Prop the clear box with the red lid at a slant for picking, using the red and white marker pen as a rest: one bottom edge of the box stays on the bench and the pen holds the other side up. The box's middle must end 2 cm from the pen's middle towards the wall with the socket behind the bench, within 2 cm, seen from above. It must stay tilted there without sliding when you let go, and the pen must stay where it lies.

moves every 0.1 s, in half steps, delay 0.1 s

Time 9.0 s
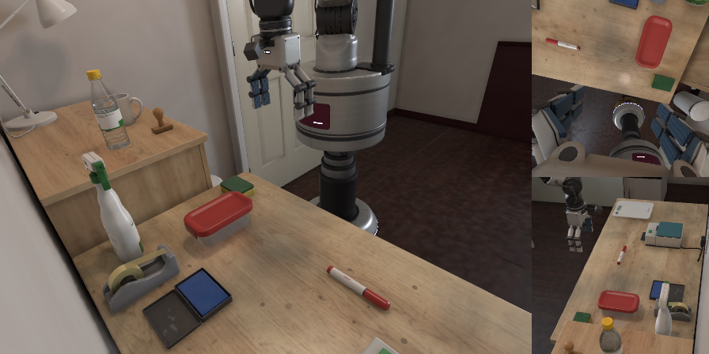C531 R506564419500600500433500574120e536463486

hold
R494502500497500503500
R481506500491500510500
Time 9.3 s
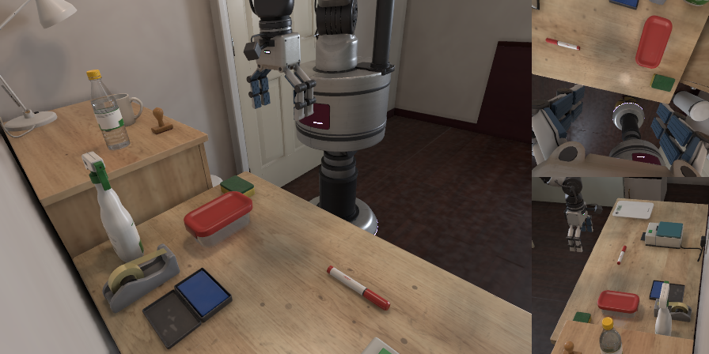C531 R506564419499600499433500574119e536463486

R460512501485500518500
R439520500480500522500
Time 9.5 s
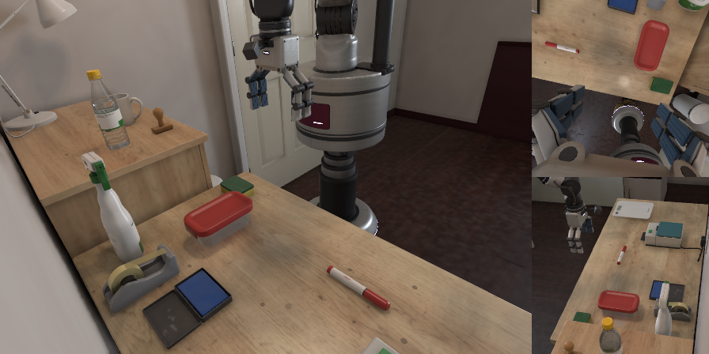C531 R503565419494600495433500574119e536461488

R422532499477500525500
R411544501476500527500
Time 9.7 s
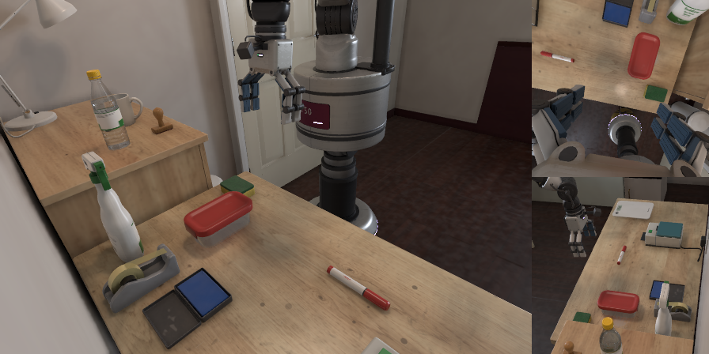C531 R495568419486598487433500574120e535461489

R411552501476502527500
R418554501476502527500
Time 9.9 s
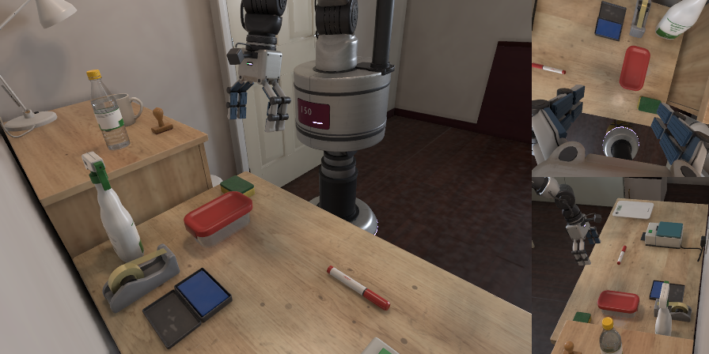C531 R487573419477595479433500574119e532462489

R435548501479500526500
R458534500484500520500
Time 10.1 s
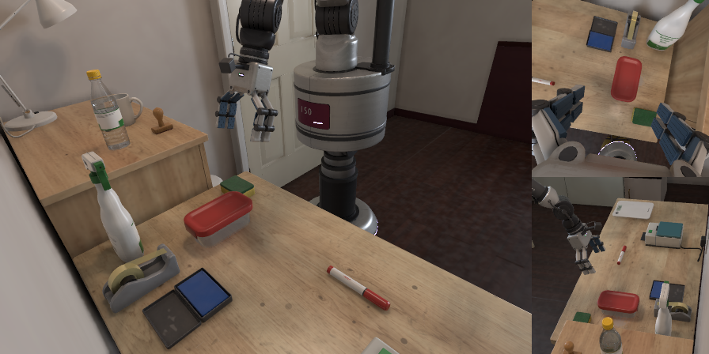C531 R479578419469591473433500575119e529463488

R472526499487500517500
R478522499487500513500
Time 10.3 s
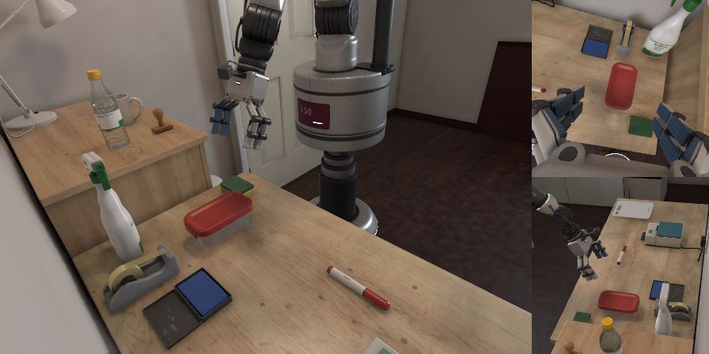C531 R477581419464588469433499575119e528465488

R483520499491500510500
R489512499
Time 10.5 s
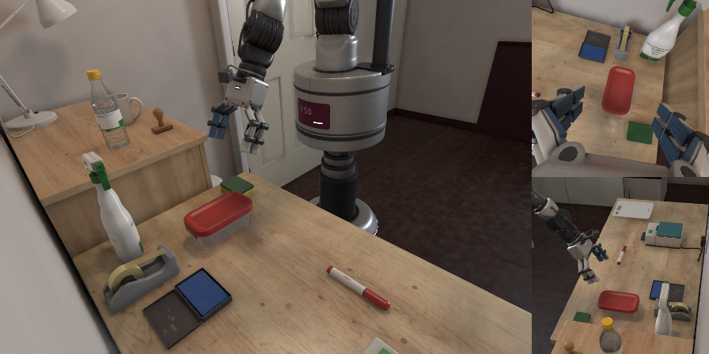C531 R475583419461586465433500574119e527466487

hold
R497502499
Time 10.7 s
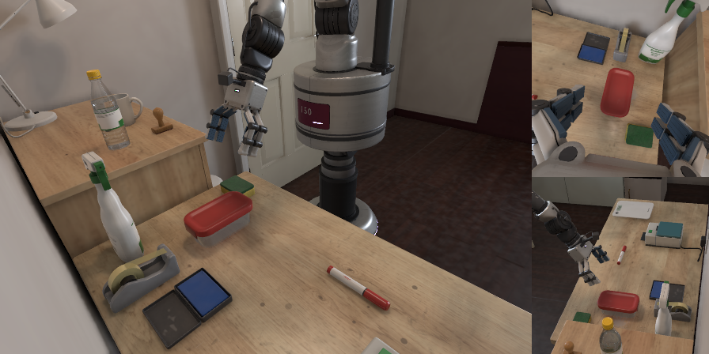C531 R474583419461585465433500575119e527466487

hold
hold
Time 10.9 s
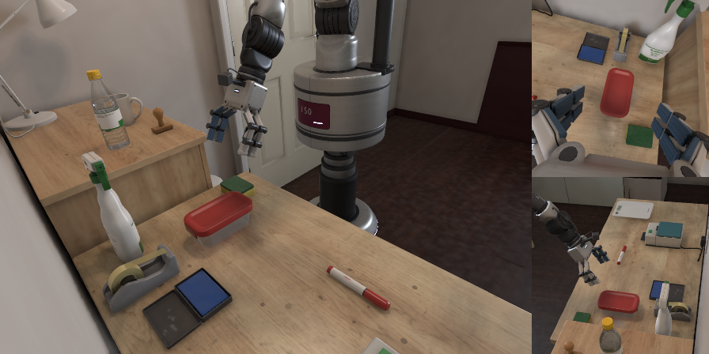C531 R474584419461585465433500575119e527466486

hold
R500508500e501506502
R500520500e501520502
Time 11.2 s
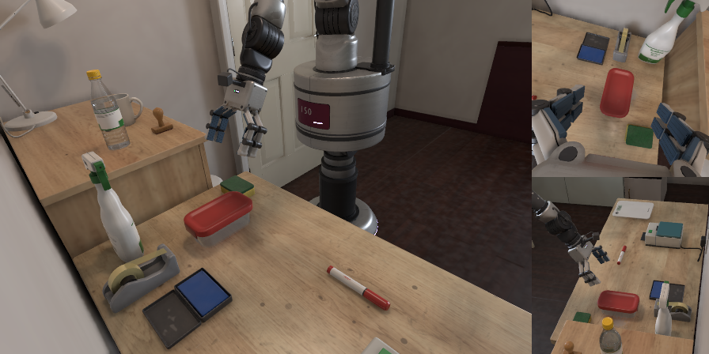C531 R474584419461585465433500575120e527467486

R500538500e501536502
R500550500e497548499
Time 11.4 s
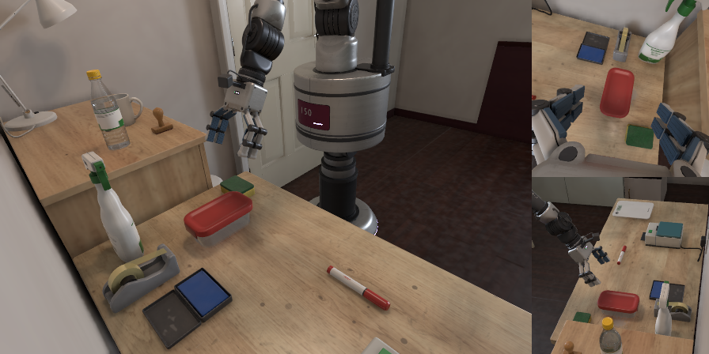C531 R474586419461585465433500575119e527470486

R501562502e496554495
R500556500e497550497
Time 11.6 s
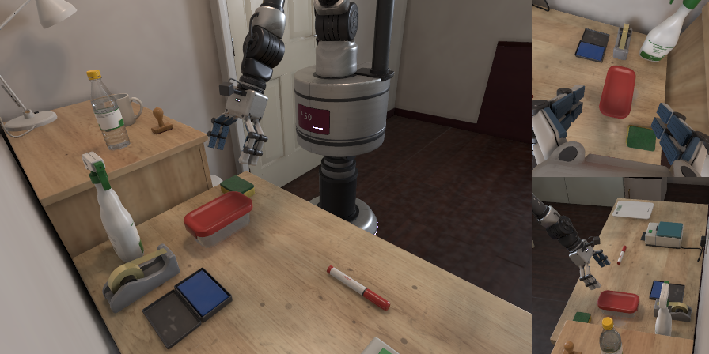C531 R474592419461585465433500575119e526475486

R500548500e500546500
R500542500e501544502
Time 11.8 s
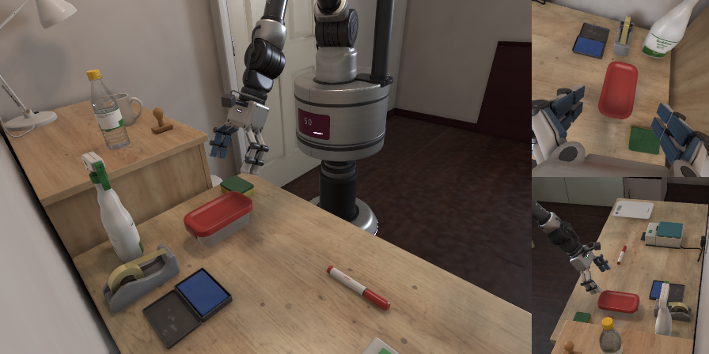C531 R474597419461585465433500575119e526480486

R501544502e501544502
R500544500e501544502
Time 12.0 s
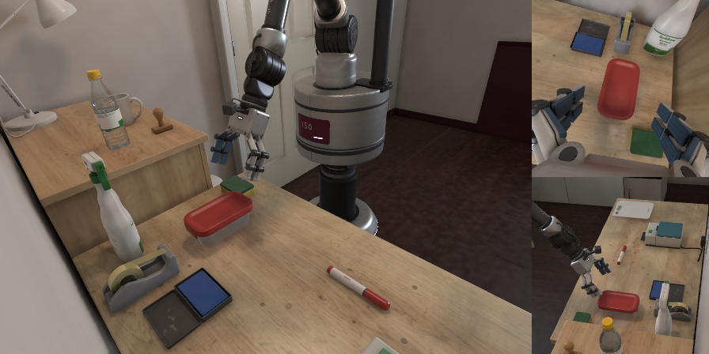C531 R474602419461585465433500575119e526484486

R500546500e500546500
R500546500e500546500
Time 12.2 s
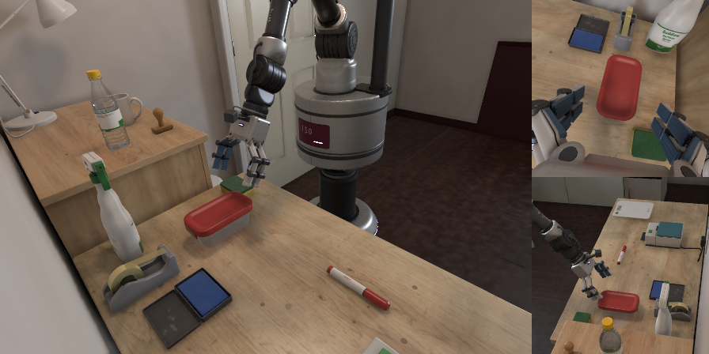C531 R474606419461585465433500575119e526489486

R500540500e501542504
R500526500e503532508
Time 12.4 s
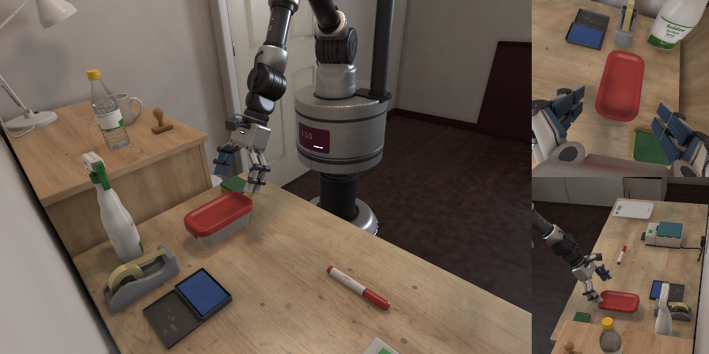C531 R474611419461585465433500575119e526493486

R500510500
hold
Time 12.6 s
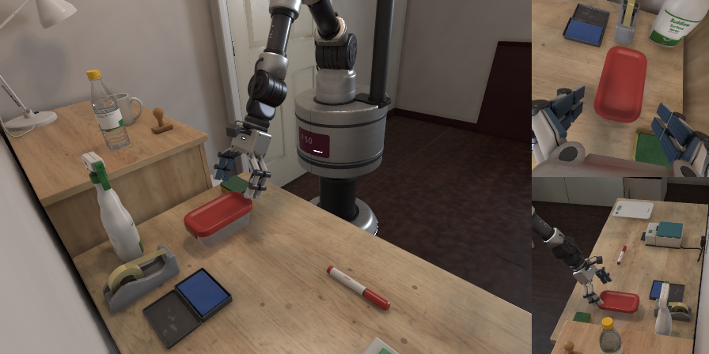C531 R474613419461585465433500575119e527495487

hold
hold
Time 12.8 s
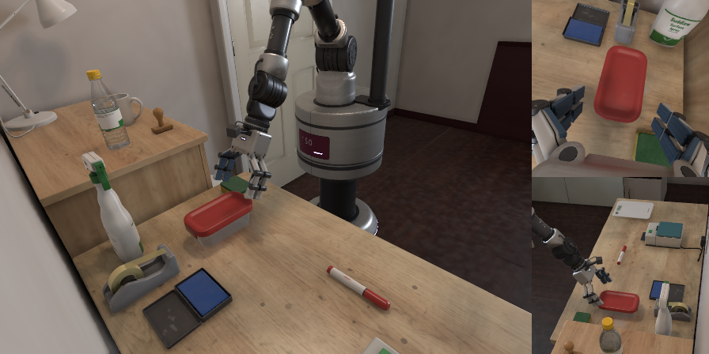C531 R474612419460585465433500575119e527495487

hold
R497512497
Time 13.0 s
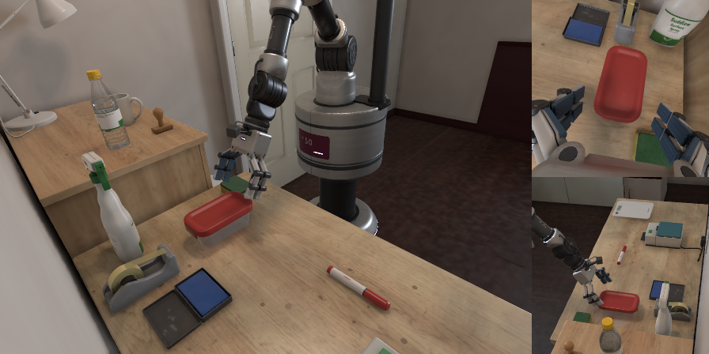C531 R474613419461585465433500575119e527495486

R493524492
R485542486498498501500
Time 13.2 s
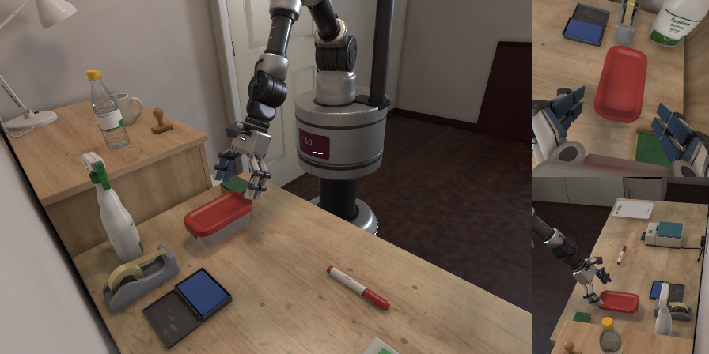C531 R474614418461585465433500575120e526497485

R478548480
R479550482
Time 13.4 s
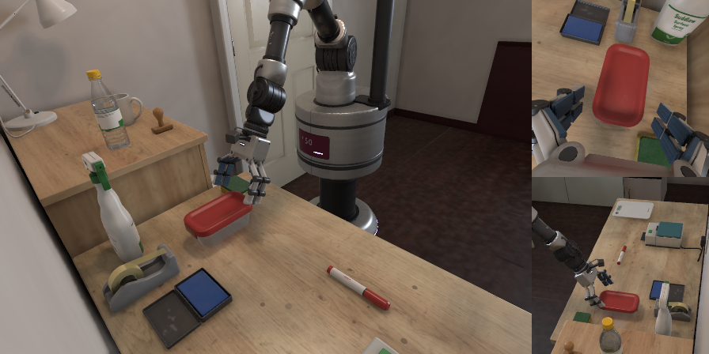C531 R472618417461585464433500574120e524501483

R481540481
R487528487
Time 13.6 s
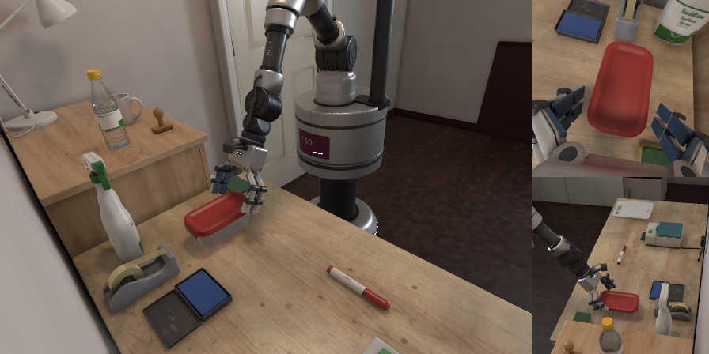C531 R470623415461585464433500574119e522504480

R491518492
R496508495
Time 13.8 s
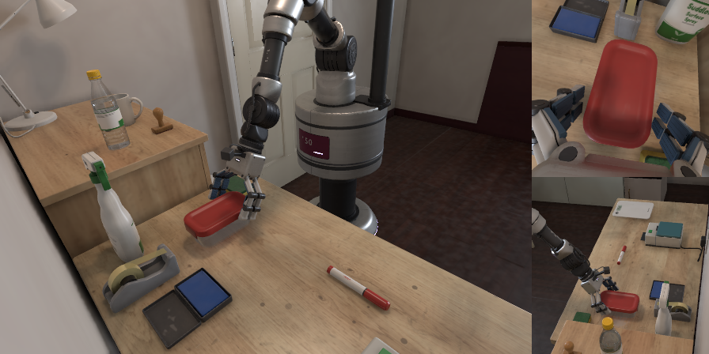C531 R469626414461585464433500574119e521506479

hold
hold
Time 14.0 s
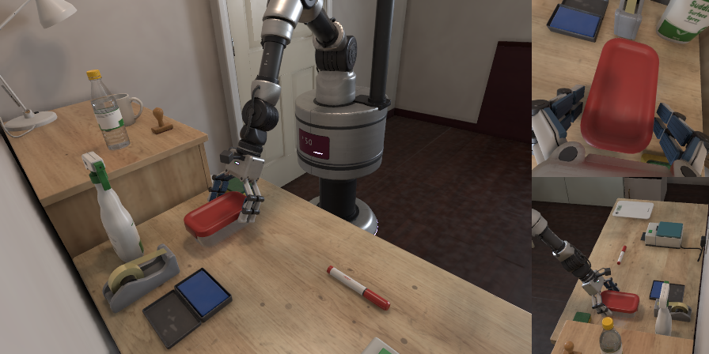C531 R469626414461585464433500574119e521507479

R500500500500500500464
hold
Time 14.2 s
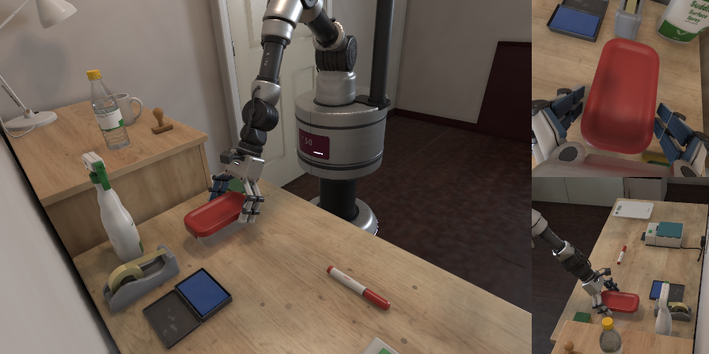C531 R469626414461585464433500574120e521507479

hold
hold
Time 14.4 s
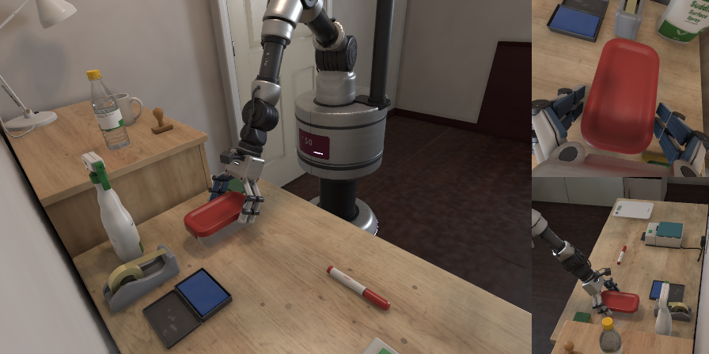C531 R469626414461585464433500574113e521507479

hold
hold
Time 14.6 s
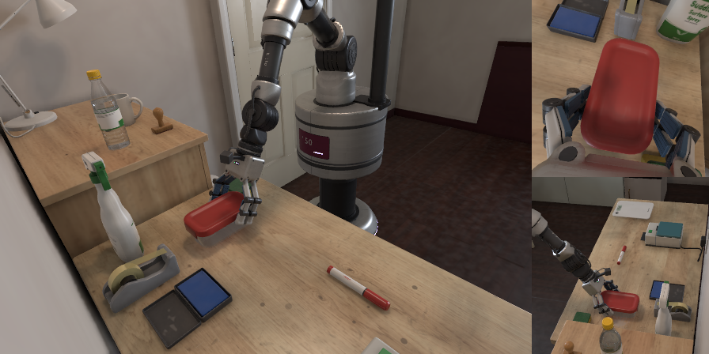C531 R469626414461585464433500574097e521507479

R500500500
hold
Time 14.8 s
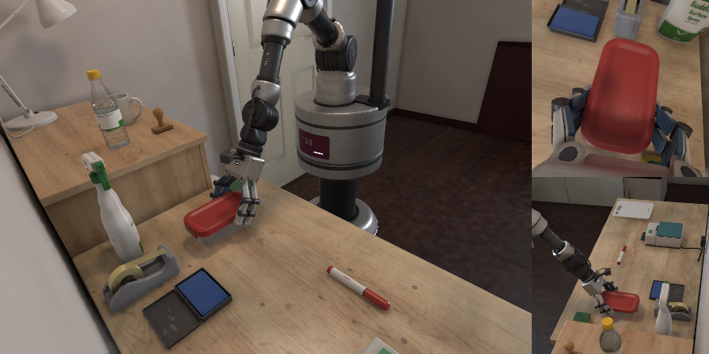C531 R469626414461585464433500574096e521507479

R500498500
R500490500
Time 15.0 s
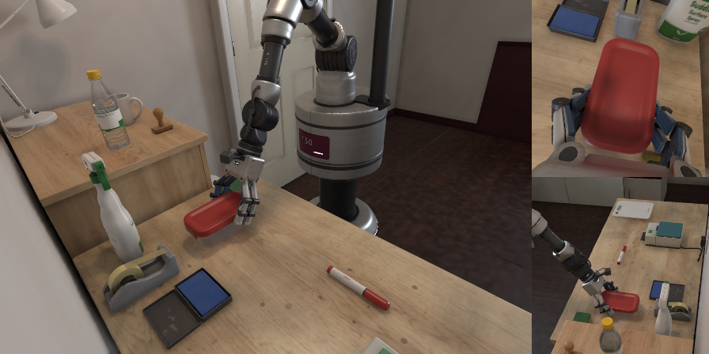C531 R469626414461585464433500574096e521507479

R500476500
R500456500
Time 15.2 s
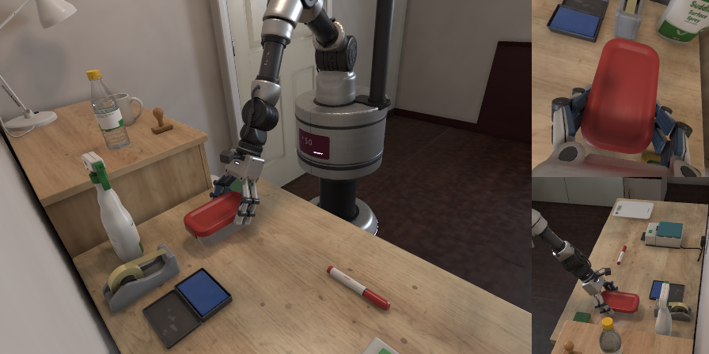C531 R469625414461585464433500574096e521505480

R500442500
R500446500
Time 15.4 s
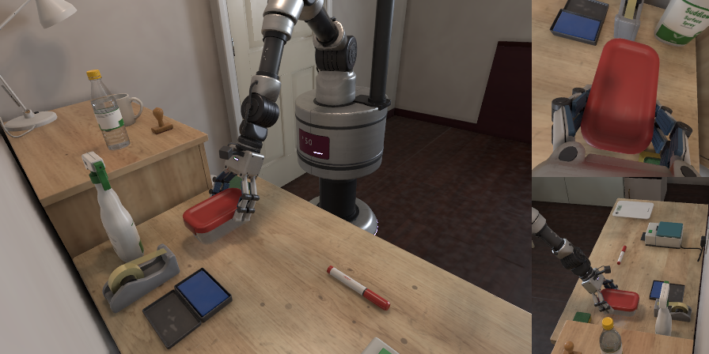C531 R468620414461584464433500574096e522502482

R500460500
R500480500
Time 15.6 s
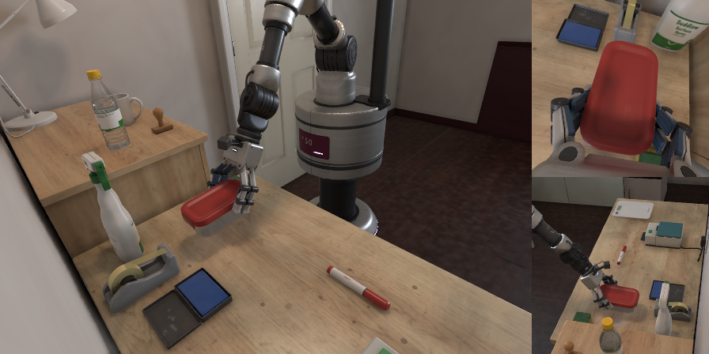C531 R469615414461585464433500574097e524500484

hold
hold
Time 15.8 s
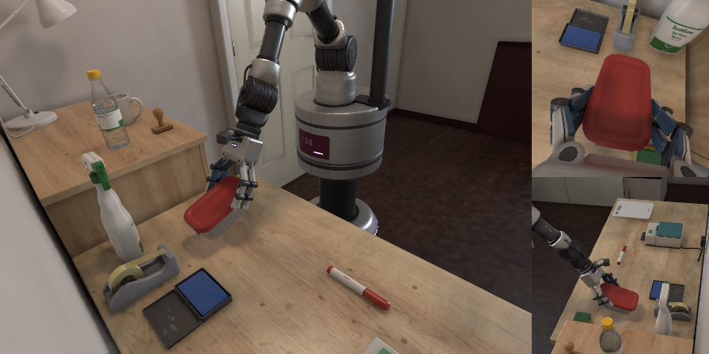C531 R469614414461585464433500574097e524499484

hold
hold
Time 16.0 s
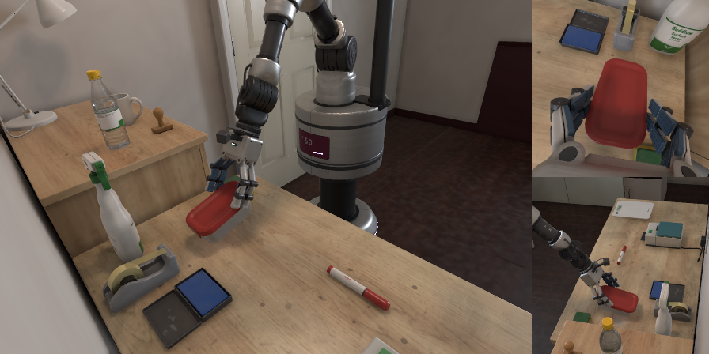C531 R469614414461585464433500574097e524499484

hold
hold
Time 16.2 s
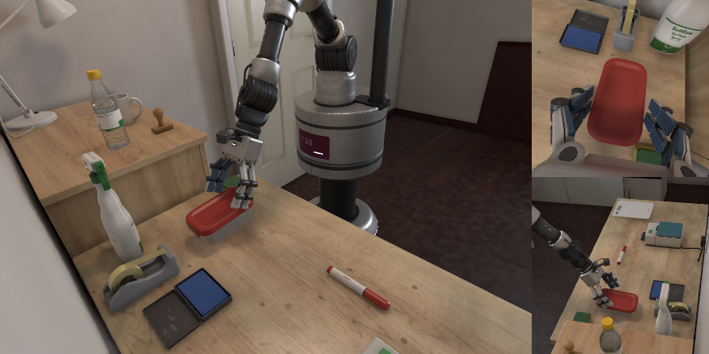C531 R469614414461585464433500574097e524499484

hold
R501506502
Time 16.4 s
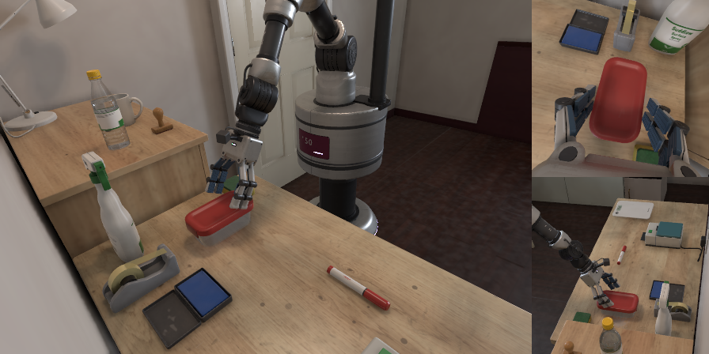C531 R469614414461585464433500574085e524499484

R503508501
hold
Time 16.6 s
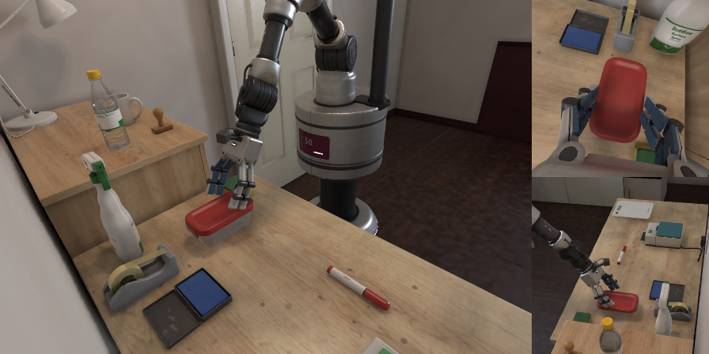C531 R469614414460584464433500574084e524499484

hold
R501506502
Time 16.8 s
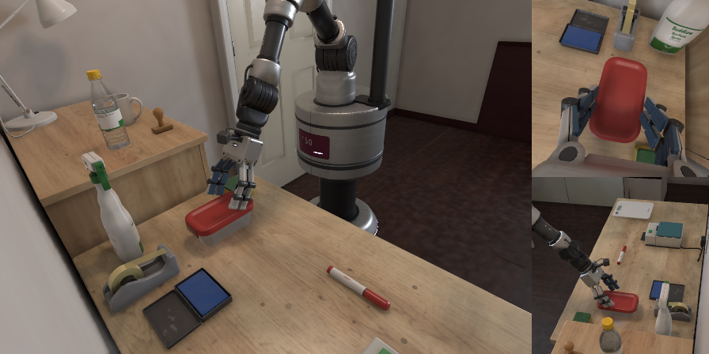C531 R469614414460584464433500574084e524499484

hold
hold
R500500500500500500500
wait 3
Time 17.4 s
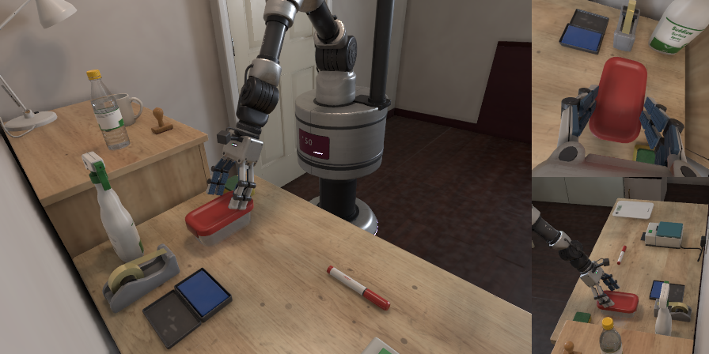C531 R469614414460584464433500574083e524499484

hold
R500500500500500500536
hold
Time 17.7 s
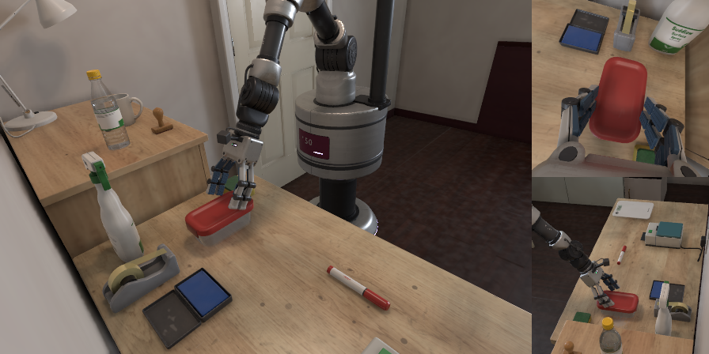C531 R469614414460584464433500574084e524499484

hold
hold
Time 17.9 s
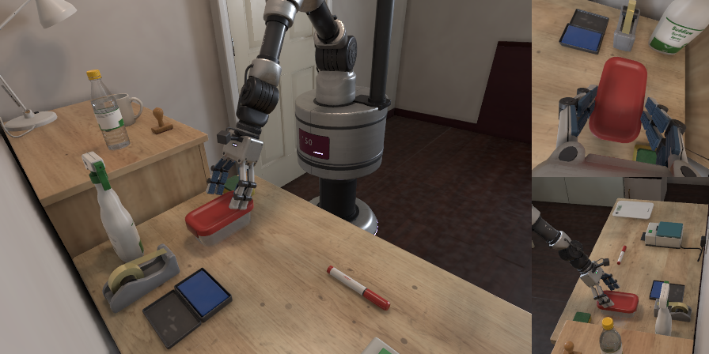C531 R469614414460584464433500574094e524499484

hold
hold
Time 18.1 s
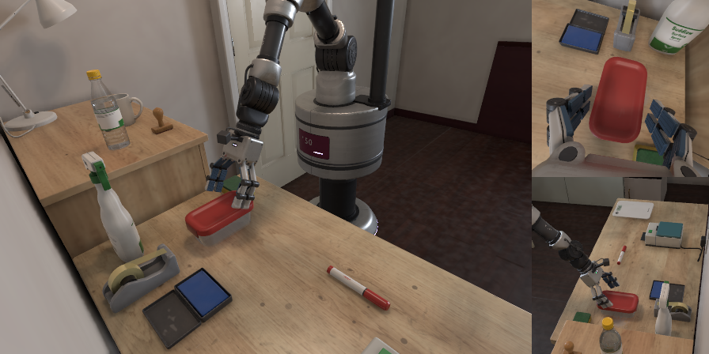C531 R469614414460584464433500574110e524499484

hold
hold
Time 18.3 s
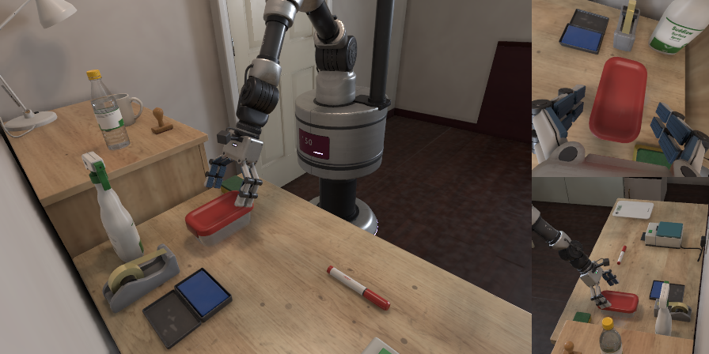C531 R469614414460584464433500574120e524499484

R500504500
R501516502
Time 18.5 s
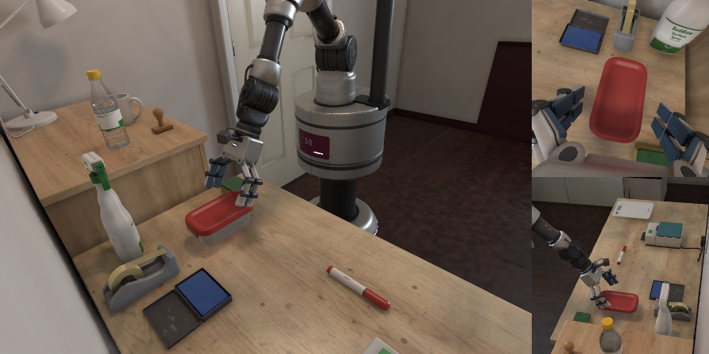C531 R469614414460584464433500574119e524499484

R501530504499500503500
R498544501497500503500
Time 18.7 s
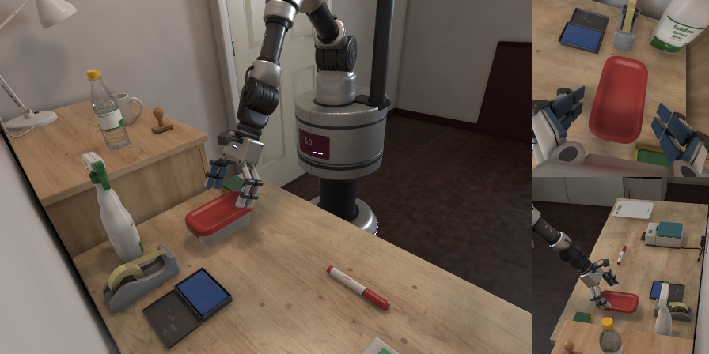C531 R469617414460584464433500574120e523501483

R494548496497500503500
R491540492
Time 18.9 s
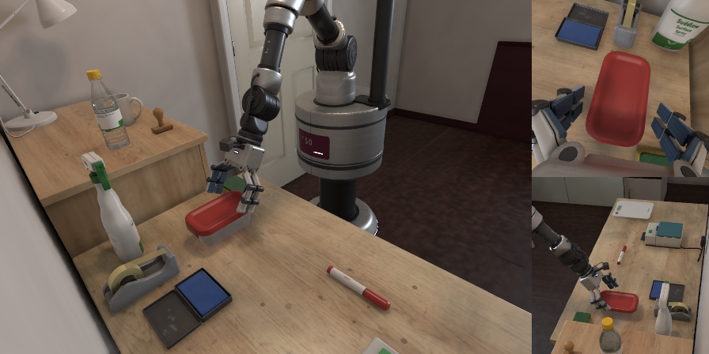C531 R468622414459583463433500574119e522504481

R490526491
hold
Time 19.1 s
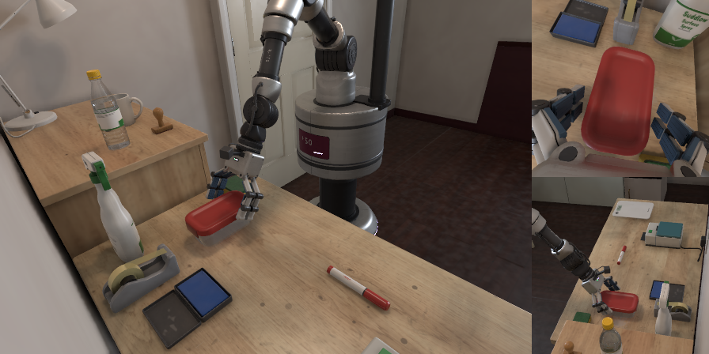C531 R467625413459583463433500574119e521506479

R497504497
hold
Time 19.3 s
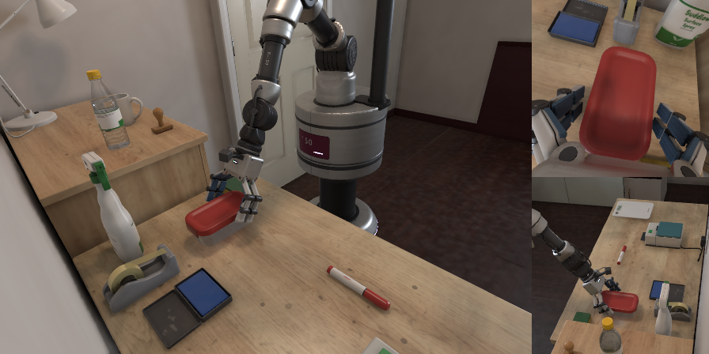C531 R467625413459583463433500574120e521507479

R500500500500500500464
hold
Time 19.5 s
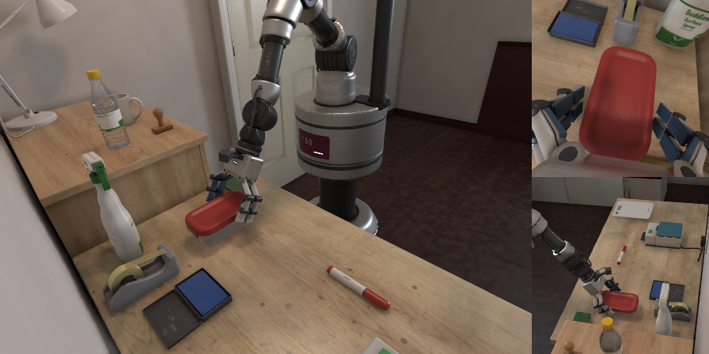C531 R467625413459583463433500574119e521507479

hold
hold
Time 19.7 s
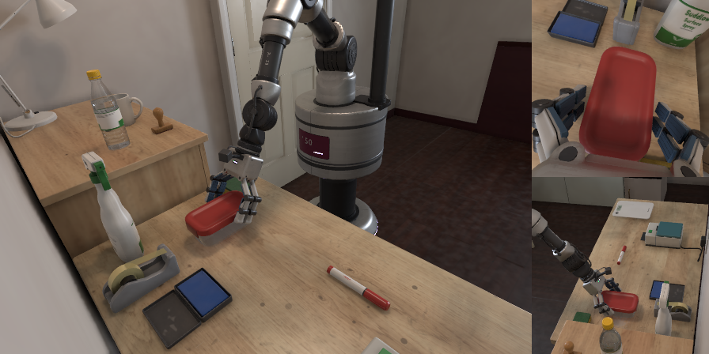C531 R467625413459583463433500574109e521507479

hold
hold
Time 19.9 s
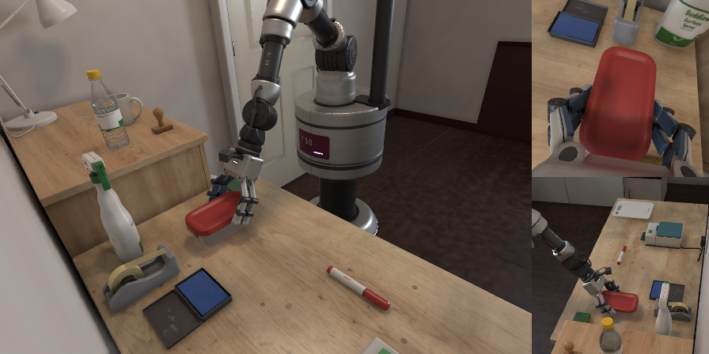C531 R467625413459583462433500574097e521507479

hold
hold
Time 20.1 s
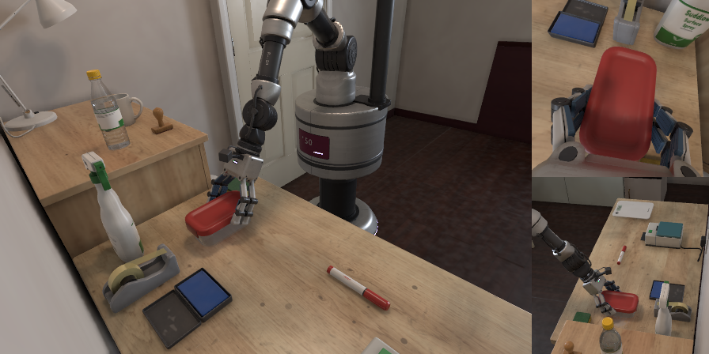C531 R467625413459583463433500574096e521507479

R500494500
R500484500
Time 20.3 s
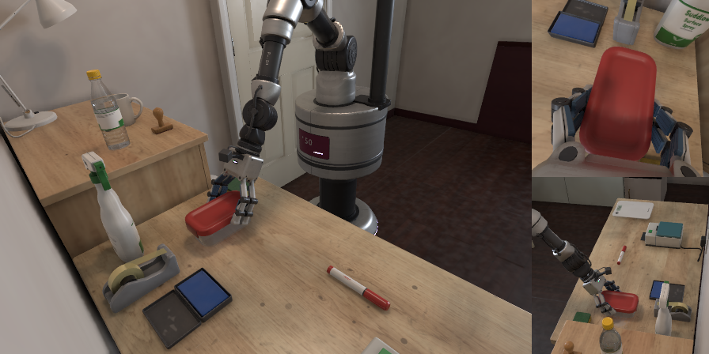C531 R467625413459583463433500574096e521506479

R500466500
R501448502
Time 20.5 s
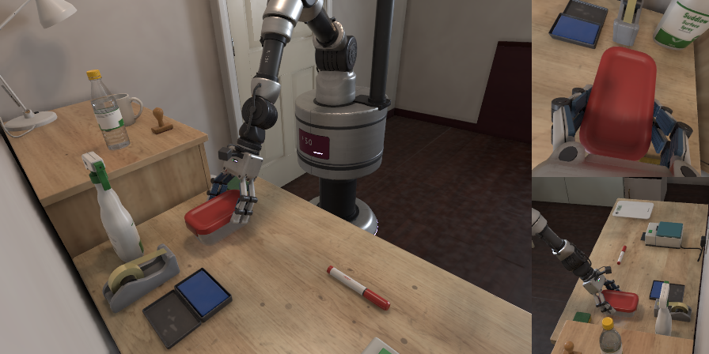C531 R467622413459583463433500574096e521505480

R500442500
R500452500
